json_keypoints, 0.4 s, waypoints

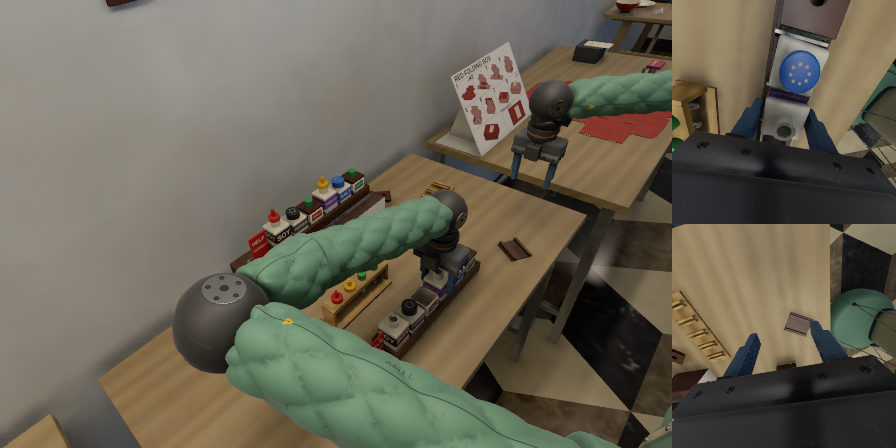R 644 -360 182, 0 0 -100, -98 -18 0, 70. L 625 -6 74, 0 0 -100, -99 -16 0, 56. Camera 216 522 807, 64 -42 -64, -60 -79 -9
{"right": {"points": [644.0, -360.4, 302.2, 688.5, -352.2, 182.3, 599.6, -368.3, 182.2]}, "left": {"points": [625.1, -6.0, 194.1, 587.2, -12.5, 74.2, 662.6, 0.2, 74.0]}}

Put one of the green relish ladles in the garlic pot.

{"right": {"points": [644.0, -360.3, 302.4, 688.4, -352.1, 182.4, 599.6, -368.2, 182.4]}, "left": {"points": [624.5, -6.1, 208.1, 586.7, -12.5, 88.1, 662.1, 0.1, 88.0]}}
